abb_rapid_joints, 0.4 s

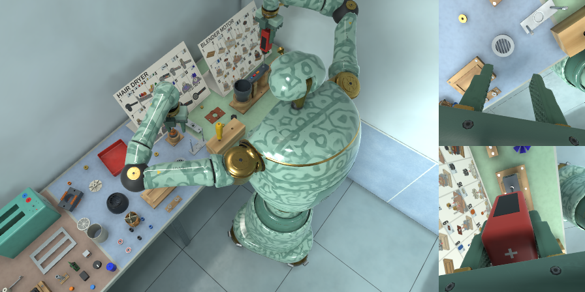R joints 125 50 -100 96 -115 122 -95, 495 -280 1115, 1 0 -100, -99 -14 -1, 42. L joints 109 64 -85 123 144 -123 61, 399 280 1047, 0 0 -100, -66 -75 0, 46. Torso joints 297. Base. Camera -239 529 2029, 41 -29 -86, -63 -78 -4
T_ROB_R: MoveAbsJ [125.4,50.3,-99.9,95.9,-114.8,122.4,-94.7], vmax, fine, tool0;
T_ROB_R: g_MoveTo 41.8;
T_ROB_L: MoveAbsJ [108.6,64.5,-85.2,123.3,143.7,-122.9,61.5], vmax, fine, tool0;
T_ROB_L: g_MoveTo 46.1;
Set_torso [296.7];
Set_base [0.0,0.0,0.0];

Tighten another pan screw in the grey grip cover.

T_ROB_R: MoveAbsJ [124.3,50.6,-99.9,96.1,-114.7,121.5,-94.3], vmax, fine, tool0;
T_ROB_R: g_MoveTo 31.6;
T_ROB_L: MoveAbsJ [108.7,64.3,-85.3,123.1,143.9,-123.0,61.5], vmax, fine, tool0;
